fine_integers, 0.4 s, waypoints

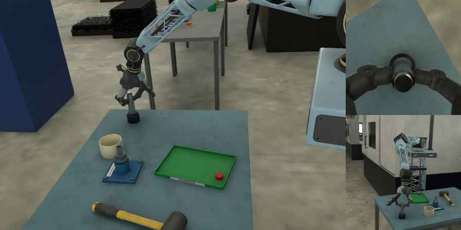R 946 -328 955, 33 -12 -93, -34 -94 0, 22, tips 0 -24 157, 30 118 162, 0 21 159, -30 117 164. Camera 170 774 1591, 40 -78 -48, -91 -41 -9
94562,-32766,95543,29816,-5207,5460,2194,0,-2449,15690,3034,11850,16225,0,2075,15908,-3034,11698,16369

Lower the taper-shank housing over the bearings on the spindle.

94565,-32707,95621,29813,-5204,5468,685,0,-966,14992,3034,10563,17086,0,-225,14710,-3034,10452,17172
